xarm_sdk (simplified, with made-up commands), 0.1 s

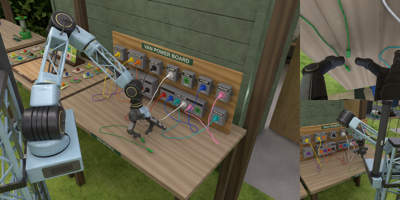R 517 155 42, 10 -23 -97, 99 13 7, 27, tips 0 -26 158, 30 125 157, 0 24 160, -30 123 159. Base. Camera 178 -888 985, 29 79 -54, 94 -34 1
arm.set_servo_cartesian([516.8, 155.0, 42.3, 175.8, 13.7, 96.5])
arm.set_gripper_position(148)
arm.move_thumb(0.0, -26.2, 158.2)
arm.move_index(30.3, 124.7, 156.8)
arm.move_middle(0.0, 23.6, 160.1)
arm.move_ring(-30.3, 122.7, 158.9)
base.move(0.0, 0.0, 0.0)

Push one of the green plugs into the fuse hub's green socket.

arm.set_servo_cartesian([515.0, 156.6, 32.1, 175.8, 13.7, 96.5])
arm.set_gripper_position(147)
arm.move_thumb(0.0, -26.1, 158.3)
arm.move_index(30.3, 124.3, 156.7)
arm.move_middle(0.0, 24.0, 160.0)
arm.move_ring(-30.3, 125.2, 156.4)
base.move(-0.1, 0.0, 0.0)
